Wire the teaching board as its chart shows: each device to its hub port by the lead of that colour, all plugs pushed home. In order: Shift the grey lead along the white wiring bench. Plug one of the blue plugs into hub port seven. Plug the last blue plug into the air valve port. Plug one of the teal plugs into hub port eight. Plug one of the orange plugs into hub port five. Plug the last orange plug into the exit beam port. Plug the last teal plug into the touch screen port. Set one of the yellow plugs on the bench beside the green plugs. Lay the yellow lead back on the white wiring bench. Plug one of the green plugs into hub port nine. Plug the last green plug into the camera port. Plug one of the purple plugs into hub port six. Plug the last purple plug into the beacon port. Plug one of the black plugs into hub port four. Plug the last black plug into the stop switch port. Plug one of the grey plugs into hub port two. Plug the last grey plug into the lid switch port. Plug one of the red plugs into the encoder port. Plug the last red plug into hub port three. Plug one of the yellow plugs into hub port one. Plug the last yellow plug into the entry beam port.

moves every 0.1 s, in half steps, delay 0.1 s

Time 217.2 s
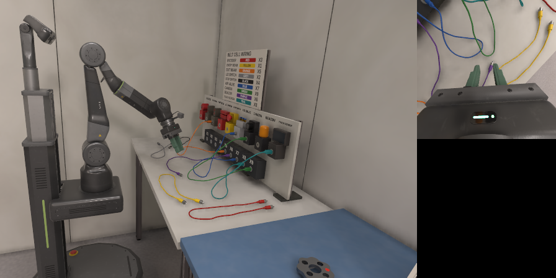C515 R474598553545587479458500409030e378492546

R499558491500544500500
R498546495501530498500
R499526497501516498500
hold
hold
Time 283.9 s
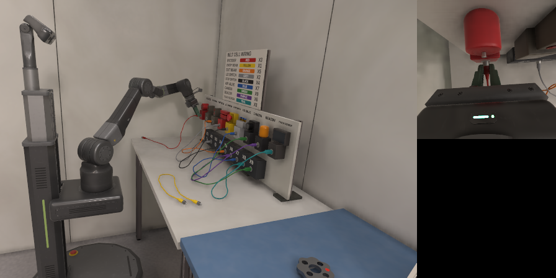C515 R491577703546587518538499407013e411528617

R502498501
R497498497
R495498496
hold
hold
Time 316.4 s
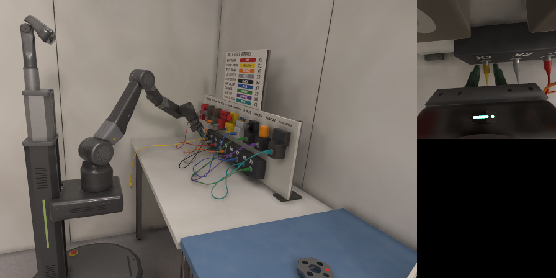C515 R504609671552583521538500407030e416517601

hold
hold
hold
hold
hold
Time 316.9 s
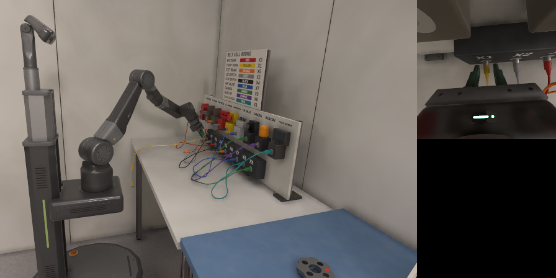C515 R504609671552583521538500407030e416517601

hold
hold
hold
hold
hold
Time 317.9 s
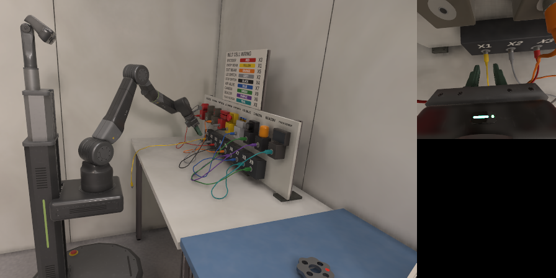C515 R493600667551584521538500408030e409511596

R391454455494498515500
R385464455492496519500
R381472453492496520500
R381484453491494522500
R379494453488494523500
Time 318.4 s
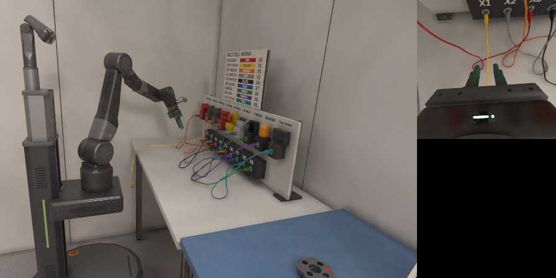C515 R459589654535592517542500409030e390497575

R379506453488494523500
R381514453488494523500
R381522453488496523500
R382528451488496523500
R384534450489496521500
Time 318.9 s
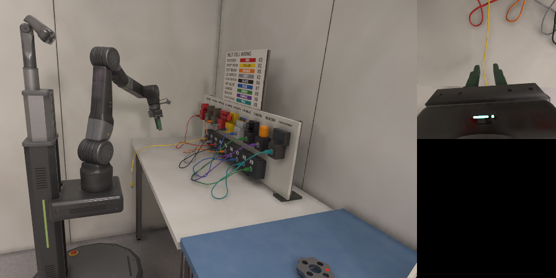C515 R430593642517598509546500411030e382494565

R389542454490494520500
R404554461491496516500
R423562466494498515500
R454562479495498511500
R483554493497498507500
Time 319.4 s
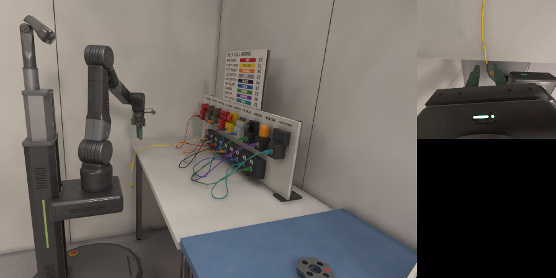C515 R404607632503600502549500413030e378493560

R496532498
R499510497499500502500
R499500497
hold
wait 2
R502500501
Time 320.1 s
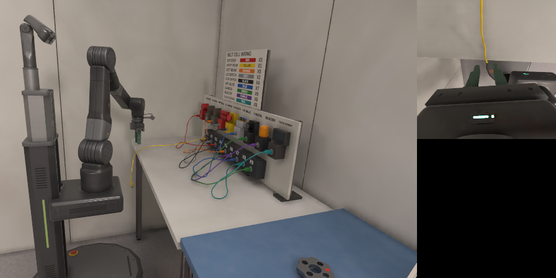C515 R403613631500600500549500413030e378494565

hold
hold
hold
R504520502500498500490
R509540504
R511548505
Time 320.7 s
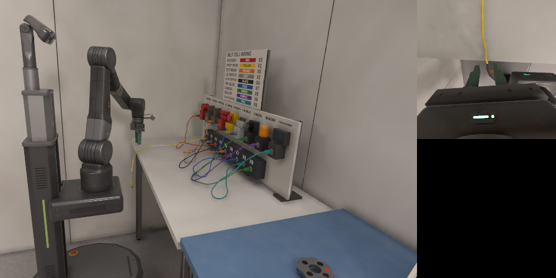C515 R404616632500600500550500413030e379495570

R509546504
R507536503
R506522502500500500480
R503510499
hold
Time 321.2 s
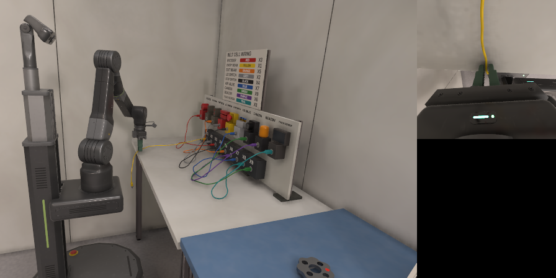C515 R406625633500600500550500413003e381497577

hold
hold
hold
R506478500
R510456502500498500500
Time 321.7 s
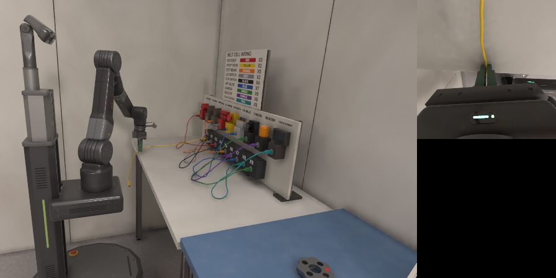C515 R406625633500600500550500413003e381497576

R516436502499494502500
R522422500499490502500
R526412500500486500500
R526410500501484498500
R528410501498482499500
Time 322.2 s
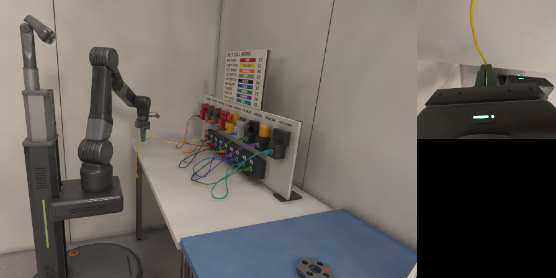C515 R412605634500600500558501418003e380494563

R528412501498480499500
R531414498500478500500
R535414493500474500500
R542418487500468500500
R546422482500462500500
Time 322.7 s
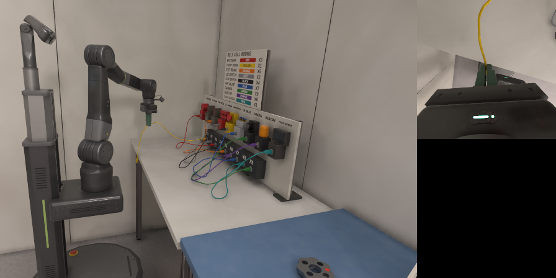C515 R420581634500600500574500433003e379493555

R552428478498458499500
R555434471498454499500
R557444465500450500500
R561452458500446500500
R560466449498442499500
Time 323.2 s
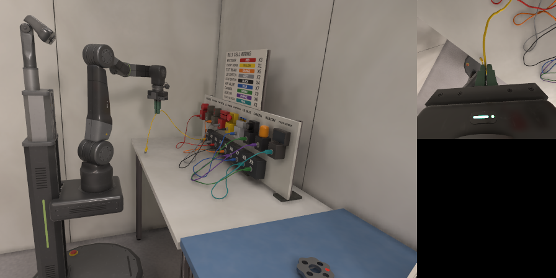C515 R434564627499600500594501466003e380492553

R554484442499440497500
R540518445499444497500
R526548459496452498500
R507572488494466500500
R492584514492480499500
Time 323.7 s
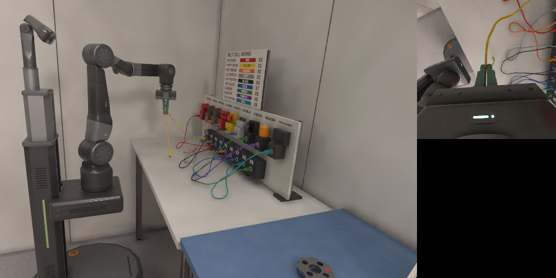C515 R446565614500600499598500518003e380492551

R483584530491490496500
R478580538493496497500
R476578542493498497500
R477576547493498497500
R475574550493498497500
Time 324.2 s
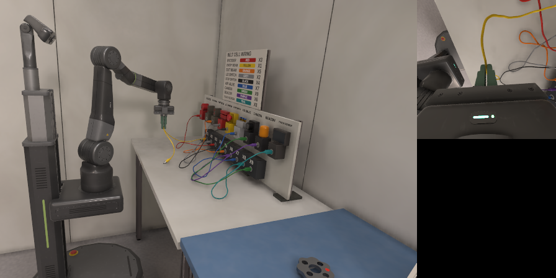C515 R441590623503599490596500529003e387494566

R474570552493498497500
R474568554490500498500
R475566557490500498500
R475568557493500497500
R476568553494500498500
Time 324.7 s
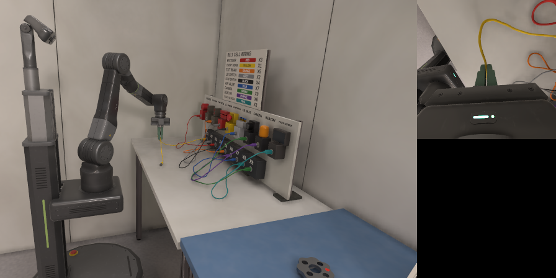C515 R435607637505598481596500529003e390500583

R479564546494500498500
R483558536
R488544525
R493528517500500500500
R495514507
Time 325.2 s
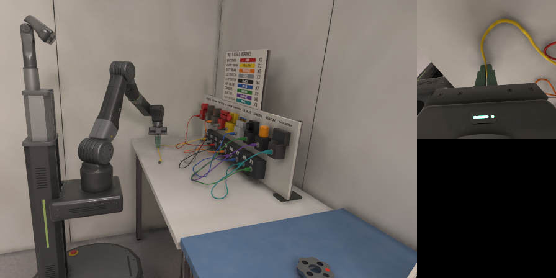C515 R430624649507597477596500529003e392508600

R497504501
hold
hold
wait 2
R499500497500500500527
hold
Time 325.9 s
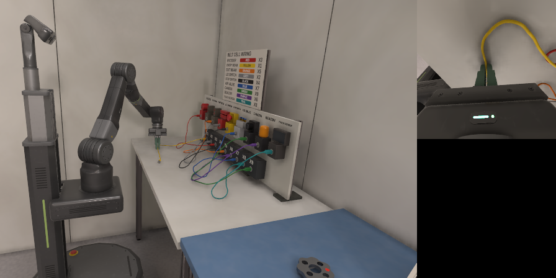C515 R430626650507597476596500529003e392509602

hold
hold
R499500497
hold
hold
hold
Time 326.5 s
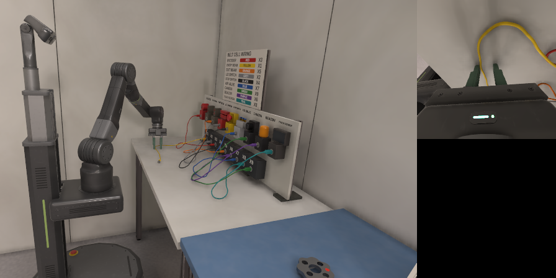C515 R430626650507597476596500529030e392510602

R500478494504518500500
R501458487508538501500
R505446478514554502500
R507446468517568501500
R509450456518578499500
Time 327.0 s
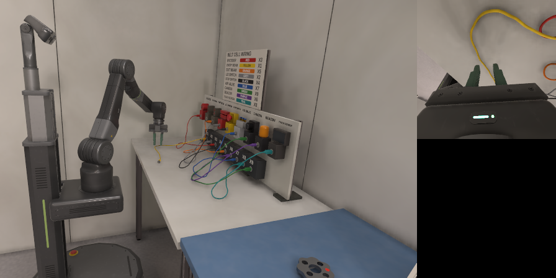C515 R430617647500599483600500497030e392505595

R511460453518582494500
R509468452516582492500
R509472452515584489500
R512478451513584488500
R511482453512584486500
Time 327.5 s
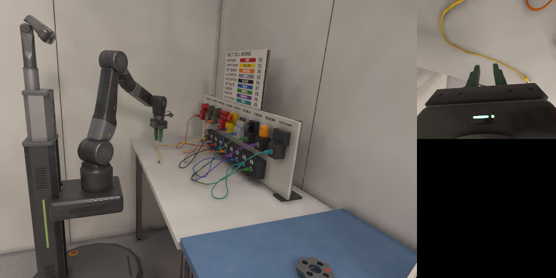C515 R433608634501600500568500427030e389497574

R511484453509584482500
R510486450505584483500
R512488451503584482500
R511490453499584480500
R510492450497582481500
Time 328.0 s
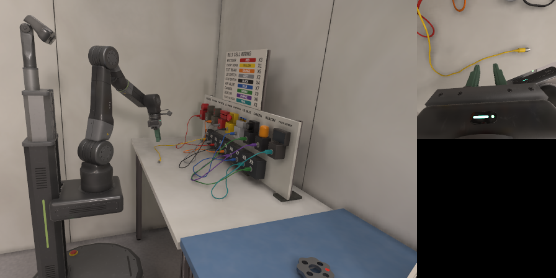C515 R436604620520598497486500401030e382493560

R510496448494584482500
R513498447490584483500
R513500447487584484500
R513504443486584486500
R512508440486582488500
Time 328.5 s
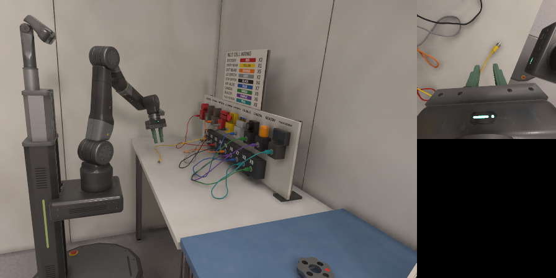C515 R439603607523593473424499435030e383493562

R514516441484578491500
R512524444484572496500
R509530458486556497500
R504532474490538498500
R501520487494520500500
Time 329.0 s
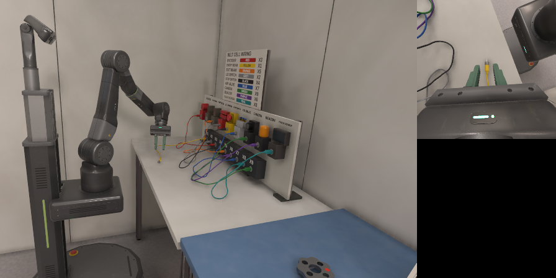C515 R442609593503587451400500494030e392496572

hold
hold
hold
hold
R500522500503500499500
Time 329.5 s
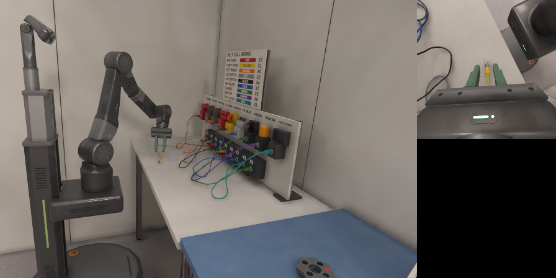C515 R442611592500586449400500499030e394498575

R502544501
R502552501
R500548500
R499538497
R499524497502500501470
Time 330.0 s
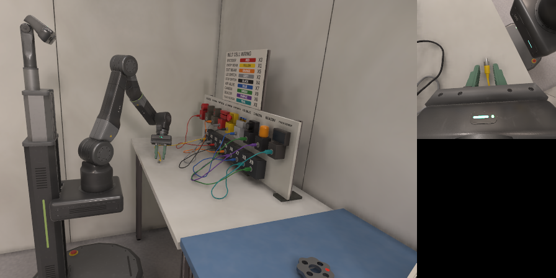C515 R443624592500587450400500499030e400501582

R501510498
R500502500
R498500499
hold
hold
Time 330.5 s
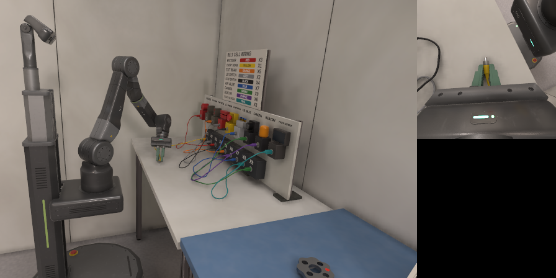C515 R443625592500587450400500499012e400502583

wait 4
R499500497
hold
hold
R502470501500498500500
R505438509500494500500
R513416531500480500500
R525408556500462500500
R535408573500450500500
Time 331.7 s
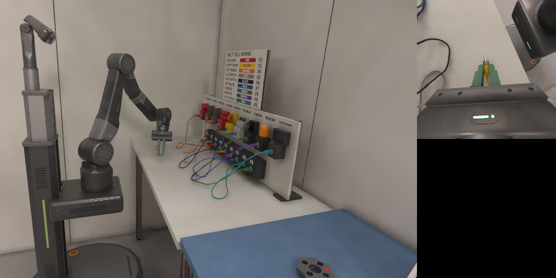C515 R445611597506587451401500488012e394498576

R539416583498440499500
R541426590498434499500
R540432592501430498500
R542440593501428498500
R541446595500428500500
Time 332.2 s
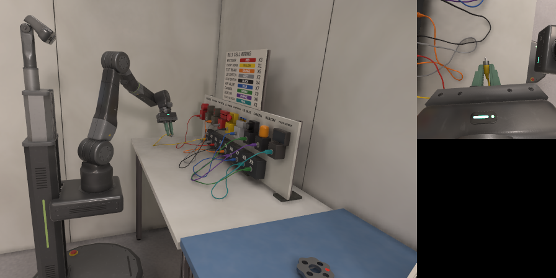C515 R454591619530587461421500439012e390497576

R540454597500428500500
R542458599503426499500
R544466603503428499500
R551472603501430498500
R562478603500432500500
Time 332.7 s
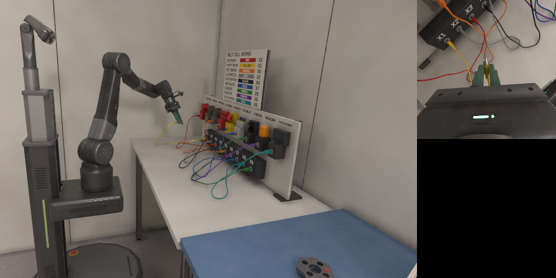C515 R466579646548587489477500403012e391499580

R572486599502436501500
R581494587503446499500
R583500571503456499500
R573504549502472501500
R558506528503488499500
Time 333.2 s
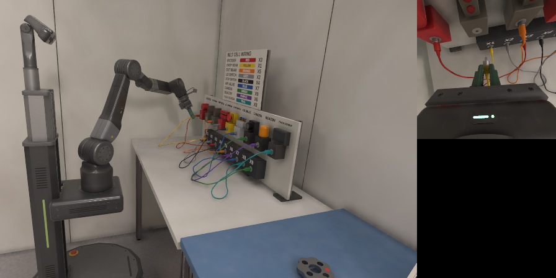C515 R488576673546587517534500406012e405508594

R532504511501496498500
hold
hold
R499498497
hold
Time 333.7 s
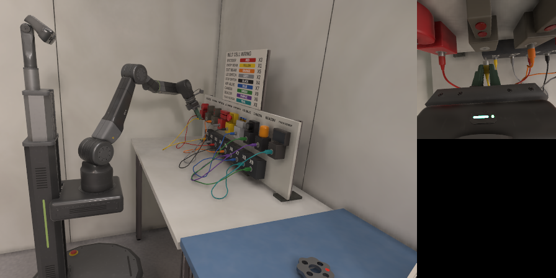C515 R493577676546587519538500407012e407510596

R506498500
R515498506
R520498508
R519496506
R516496504
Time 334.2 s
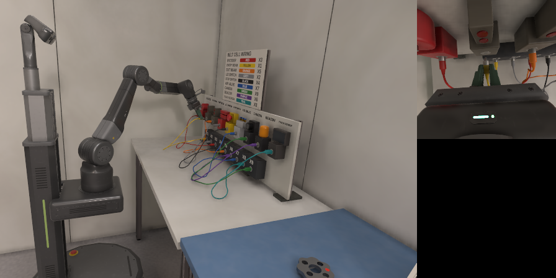C515 R497577678546587518537500407012e410513599

R516498504
R517500505
R521500506503500499500
R520500508
hold
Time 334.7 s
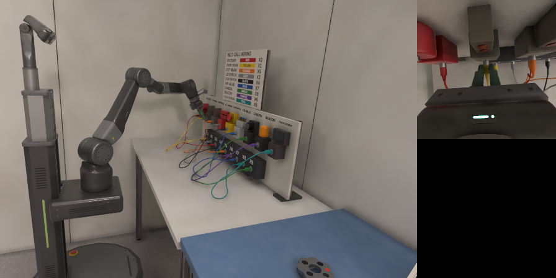C515 R500577679545587518537500407012e412515601

R507500503
R500500500
R498500499
hold
R499500497
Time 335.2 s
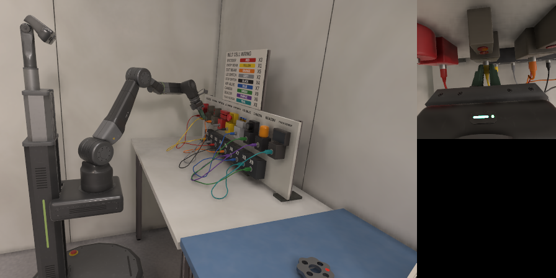C515 R500577679546587519537500407012e412514600

hold
hold
R499500497500500500518
hold
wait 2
R499496497
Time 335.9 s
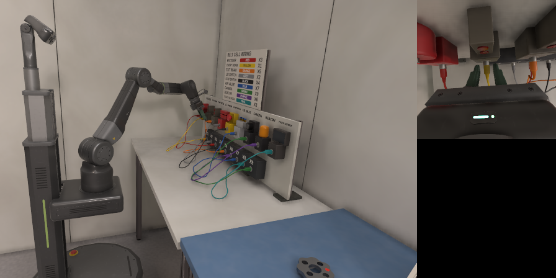C515 R500577679546587519537500407030e412514600

hold
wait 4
R499496497
hold
hold
hold
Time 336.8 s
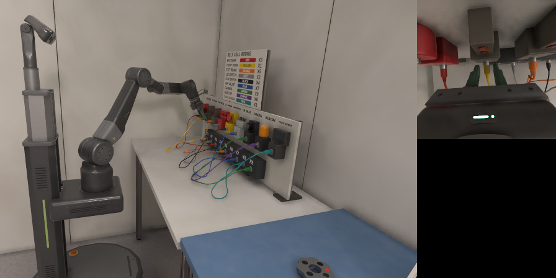C515 R500577679546587519537500407030e411514600

R486482492500500500530
R471466486
R454458479
R444458473
R441460465
R445466454
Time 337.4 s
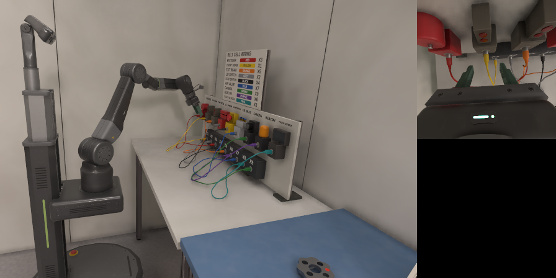C515 R491569675546587519537500407060e405508594

R457464435
R468458414
R477456402
R483458400
R486458401
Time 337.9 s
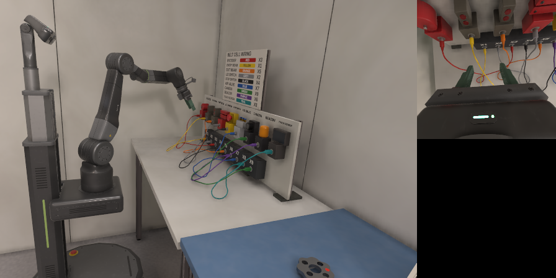C515 R480557653546586519537501407060e392496571

R489456400
R492458404
R494462409
R497468423
R497474438
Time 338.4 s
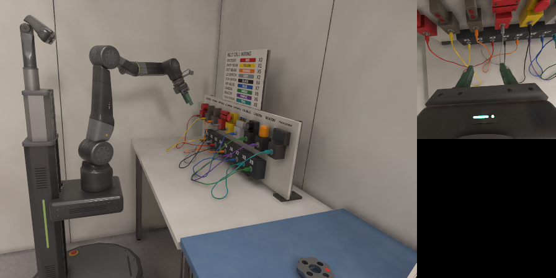C515 R478547630546586519537501407060e384493555

R497482454
R498486467
R501492483
R500498496
hold
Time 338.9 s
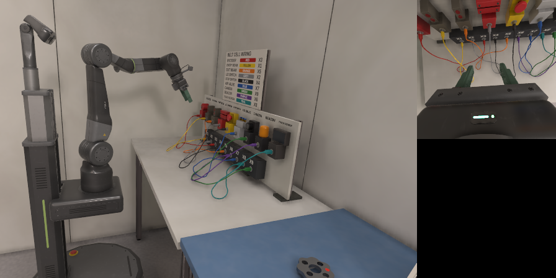C515 R478543618546587519537501407060e379492549

hold
hold
hold
R500500500
hold
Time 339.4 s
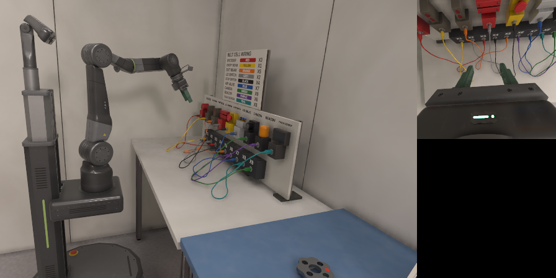C515 R478543619546587519537500407060e379492549

R500500500
hold
hold
hold
hold
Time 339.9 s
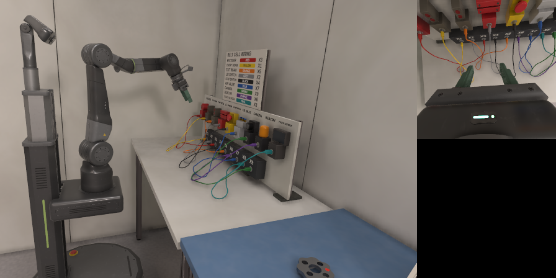C515 R478543619546587519537500407060e380492549

done
